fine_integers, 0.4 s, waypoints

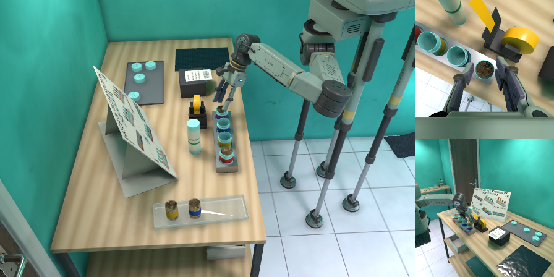R 626 1 109, 42 6 -91, 13 -99 0, 46. Base. Camera 1075 1052 1031, -25 -67 -70, -93 36 -2
62553,134,10852,-30305,-1985,-6751,4557,0,0,0

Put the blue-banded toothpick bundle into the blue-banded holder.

64565,2573,18852,-30287,-1986,-6754,5053,-60,-12,0
